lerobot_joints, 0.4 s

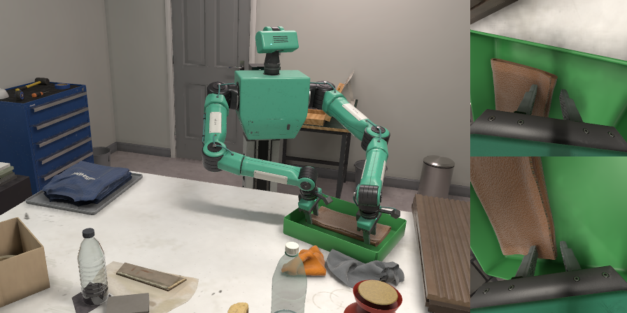R joints 67 10 -86 77 -92 77 20, 547 86 842, -26 25 -93, 65 -67 -36, 42. L joints 75 19 -90 47 -103 96 -106, 720 253 844, -24 25 -94, 65 -67 -35, 42. Torso joints 673. Base. Camera 2057 -450 1687, -93 13 -35, 14 99 2
{"right_j1.pos": 67.1, "right_j2.pos": 9.9, "right_j3.pos": -85.9, "right_j4.pos": 77.0, "right_j5.pos": -92.2, "right_j6.pos": 77.5, "right_j7.pos": 19.8, "right_grip.pos": 39, "left_j1.pos": 74.9, "left_j2.pos": 18.6, "left_j3.pos": -90.4, "left_j4.pos": 47.0, "left_j5.pos": -103.1, "left_j6.pos": 95.8, "left_j7.pos": -106.2, "left_grip.pos": 38, "t1.pos": 672.8, "forward.pos": 0.0, "left.pos": 0.0, "turn_left.pos": 0.0}

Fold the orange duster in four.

{"right_j1.pos": 72.3, "right_j2.pos": 10.0, "right_j3.pos": -87.6, "right_j4.pos": 81.2, "right_j5.pos": -95.5, "right_j6.pos": 81.1, "right_j7.pos": 25.7, "right_grip.pos": 39, "left_j1.pos": 76.1, "left_j2.pos": 22.1, "left_j3.pos": -88.1, "left_j4.pos": 53.1, "left_j5.pos": -102.1, "left_j6.pos": 93.7, "left_j7.pos": -104.2, "left_grip.pos": 38, "t1.pos": 672.9, "forward.pos": 0.0, "left.pos": 0.1, "turn_left.pos": 0.0}
